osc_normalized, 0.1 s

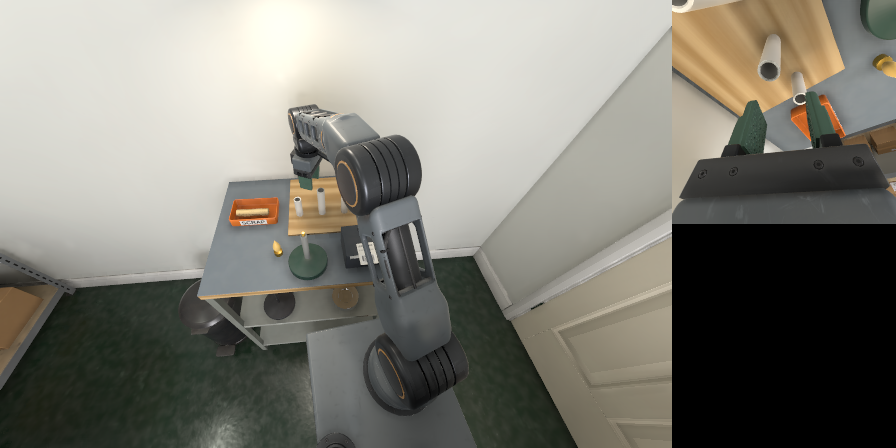R 585 124 164, 0 2 -100, -87 49 1, 46. Base. Camera 14 152 652, 61 -12 -78, -19 -98 0

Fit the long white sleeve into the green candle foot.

[-0.010, -0.048, 0.014, -0.007, -0.001, -0.024, 0.03, 0.000, 0.000, 0.000]
